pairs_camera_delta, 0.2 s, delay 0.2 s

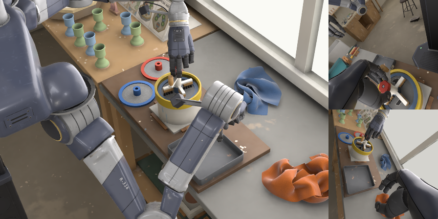R 141 52 1305, 6 72 69, 22 -69 69, 28, tips 15 25 124, 23 68 125, 6 68 125, -10 40 66, -21 39 60. L 37 -124 1633, 6 71 70, -2 -70 71, 22, tips 15 -28 124, 23 -64 125, 6 -66 125, -10 -40 63, -21 -39 57. Base. Camera 1253, -6 -72 -70

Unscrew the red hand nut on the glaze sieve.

R: position x=-1 y=+0 z=+0 grip=+1 thumb thumb_x=+0 thumb_y=+0 thumb_z=+0 index index_x=+0 index_y=+0 index_z=+0 middle middle_x=+0 middle_y=+0 middle_z=+0 ring ring_x=+0 ring_y=+1 ring_z=+1 little little_x=+0 little_y=+0 little_z=+0 | L: position x=+0 y=-1 z=+0 rotation rx=-2.6 ry=-33.3 rz=-33.0 grip=-15 thumb thumb_x=+3 thumb_y=-25 thumb_z=-9 index index_x=-2 index_y=+12 index_z=-4 middle middle_x=-1 middle_y=+15 middle_z=-6 ring ring_x=+0 ring_y=+0 ring_z=-5 little little_x=+0 little_y=+0 little_z=-4 | base forward=+0 left=+0 turn_left=+0.0
